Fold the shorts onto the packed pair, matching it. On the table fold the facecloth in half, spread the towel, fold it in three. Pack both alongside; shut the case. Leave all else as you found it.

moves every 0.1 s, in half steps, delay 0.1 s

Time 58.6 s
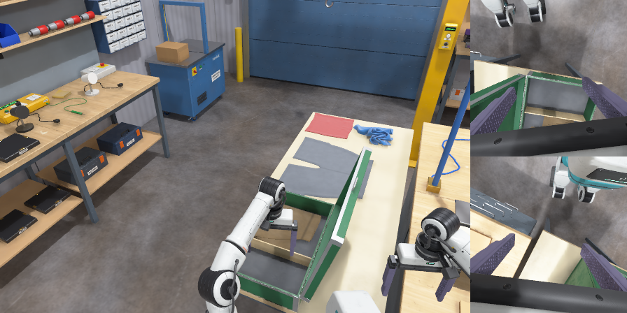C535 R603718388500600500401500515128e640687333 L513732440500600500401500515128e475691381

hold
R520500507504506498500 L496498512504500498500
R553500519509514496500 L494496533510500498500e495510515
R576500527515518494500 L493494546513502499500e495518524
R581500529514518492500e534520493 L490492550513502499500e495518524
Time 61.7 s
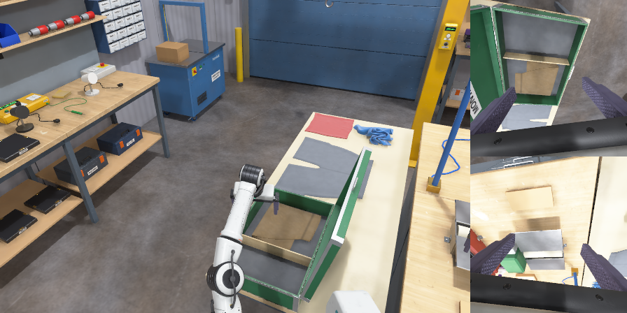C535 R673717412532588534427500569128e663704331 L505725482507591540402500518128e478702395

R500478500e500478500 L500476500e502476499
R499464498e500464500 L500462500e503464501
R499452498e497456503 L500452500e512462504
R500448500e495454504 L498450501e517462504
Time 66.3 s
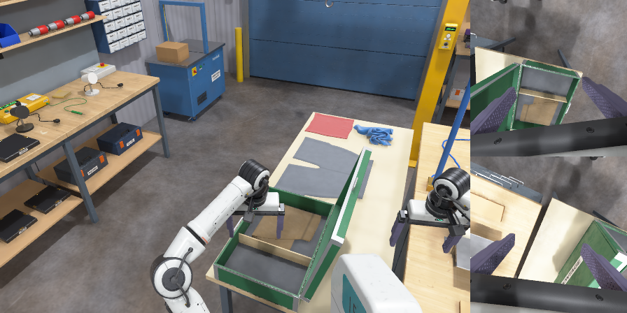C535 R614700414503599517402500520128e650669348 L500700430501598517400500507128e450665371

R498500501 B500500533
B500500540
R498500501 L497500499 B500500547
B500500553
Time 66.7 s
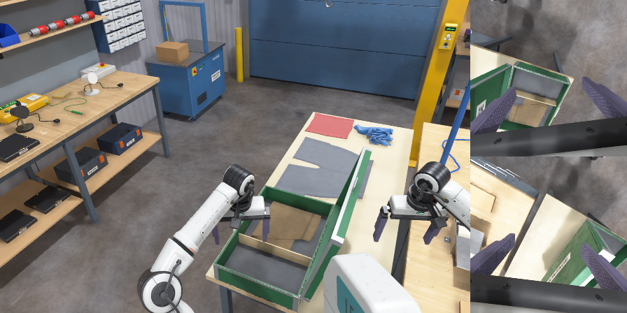C535 R603700421502599517400500510128e646669358 L488700424499598517400500496128e445665362

R498500501500498500500 B500500559
B500500565
B500500570
B500500574
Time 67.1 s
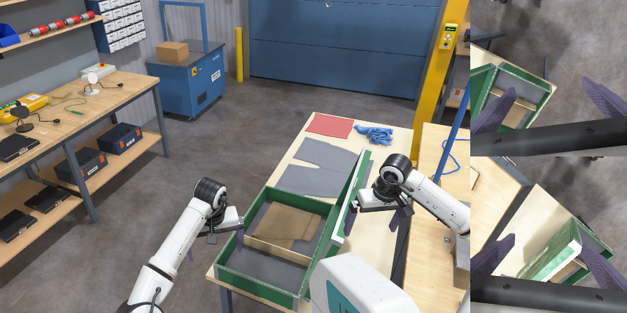C535 R582700431498599517400500490128e637669376 L468700412496598517403500477128e439665344

L499500498 B500500577
B500500580
B500500581
R498500501 B500500582
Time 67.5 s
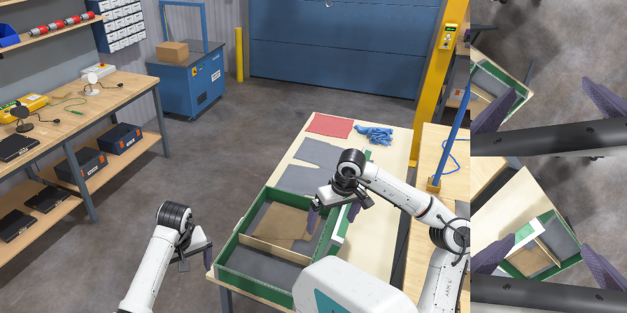C535 R554700437494599516406500467128e621669396 L448700392492598516411500455128e435665318

B500500582
B500500582
B500500580
B500500577
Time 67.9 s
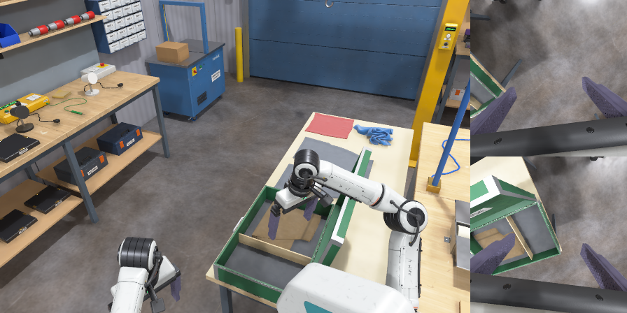C535 R523700436491599514417500444128e598669413 L432700365489598513425500434128e438665291

R502500499 B500500574
B500500570
B500500565
B500500560
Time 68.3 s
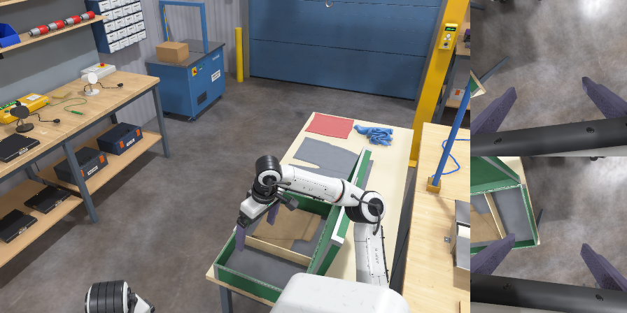C535 R498700429488599512431500428128e575669423 L424700340486598510441500419128e447665268

B500500554
L501500502 B500500548
R501500502 B500500541
B500500533
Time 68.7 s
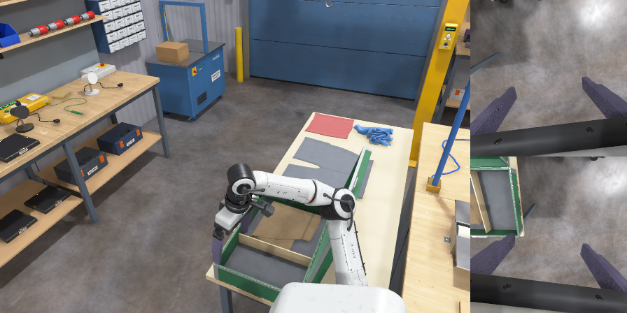C535 R480700420486599510444500417128e557669427 L422700321484598508455500411128e456665253

R503500501 B500500525
B500500517
R503500501 L499500503 B500500509
R501500502
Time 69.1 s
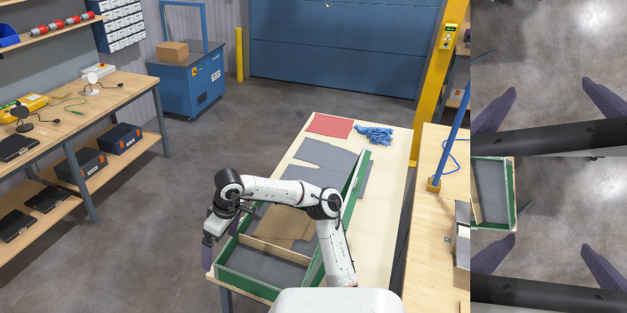C535 R474700416485599509449500414128e548669428 L422700312484598507461500408128e461665246

L501500502
R500500500500502500500
hold
R500500500500500500500
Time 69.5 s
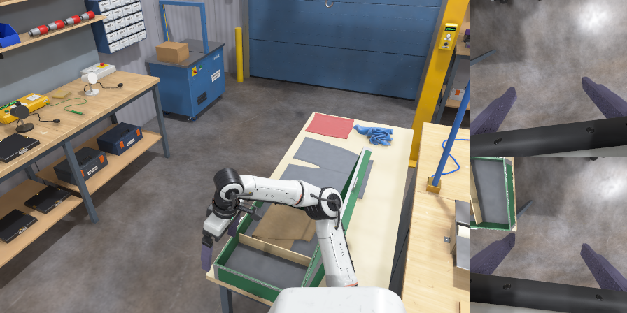C535 R474700416485599509449500414128e548669428 L422700313484598507461500408128e462665246

hold
hold
B501500500
B505500500
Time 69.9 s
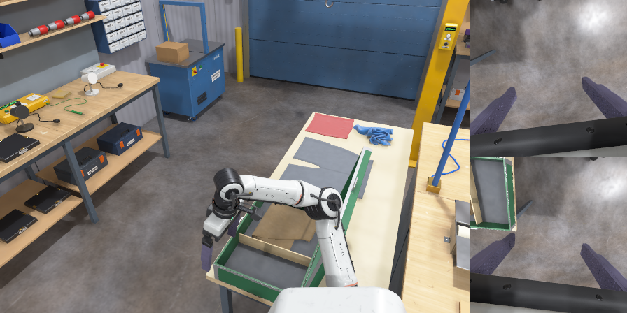C535 R474700416485599509449500414128e548669428 L422700313484598507461500408128e462665246

B510500500
B515500500
B520500500
B526500500
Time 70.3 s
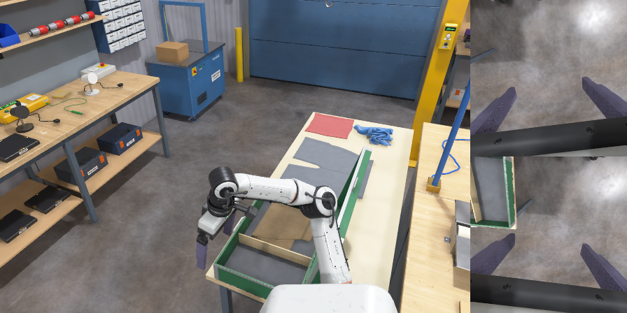C535 R469700418485598509449500414128e544669430 L417700315484598507461500408128e458665248

B531500500
B535500500
B539500500
B544500500
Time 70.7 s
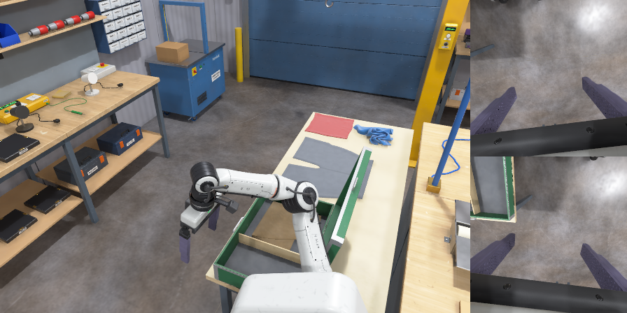C535 R457700424485598509449500414128e533669436 L405700321484598507461500408128e447665254

B548500500
B552500501
B555500501
B559500500
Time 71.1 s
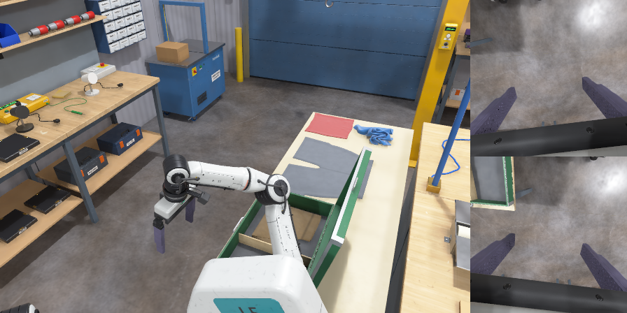C535 R437700434485598509449500414128e514669445 L385700331484598507461500408128e428665263

B562500500
B564500500
B567500500
B569500500
